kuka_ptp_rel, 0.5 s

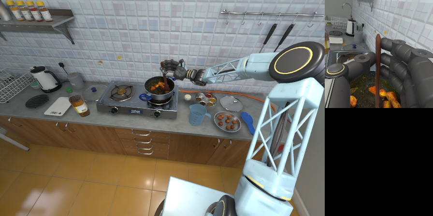R joints 15 47 42 98 94 47 -64, 804 436 374, 25 97 -4, 96 -24 15, 1, tips 0 -15 175, 30 8 177, 0 9 177, -30 10 178. Torso joints 515. Base. Head 16 48. Camera 16 224 846, 65 18 -74, 27 -96 0

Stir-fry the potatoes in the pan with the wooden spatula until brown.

PTP_REL {A1 -1.38, A2 -1.77, A3 2.95, A4 5.41, A5 5.71, A6 -2.13, A7 -0.43}
GRIP(0.0)
SET_index({index_x 0.0, index_y 2.8, index_z 0.4})
SET_ring({ring_x 0.0, ring_y -2.7, ring_z -1.8})
